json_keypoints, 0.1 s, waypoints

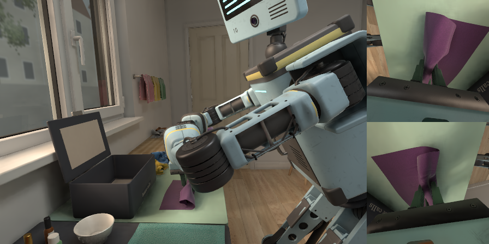R 428 -42 35, -6 27 -96, -100 0 7, 18. L 426 20 33, -7 -17 -98, 100 0 -7, 20. Base. Camera 332 792 389, 13 -98 -14, -99 -13 -5
{"right": {"points": [435.8, -73.5, 150.1, 447.2, -41.6, 33.4, 408.8, -41.7, 36.0]}, "left": {"points": [435.2, 41.4, 150.8, 446.2, 20.5, 31.5, 406.6, 20.5, 34.4]}, "base": [0.0, 0.0, 0.000]}

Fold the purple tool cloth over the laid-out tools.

{"right": {"points": [462.9, -73.7, 141.7, 449.1, -42.2, 25.3, 414.2, -42.1, 35.0]}, "left": {"points": [461.1, 41.7, 143.6, 445.4, 20.2, 25.3, 411.0, 20.3, 35.3]}, "base": [0.2, -0.3, 0.000]}
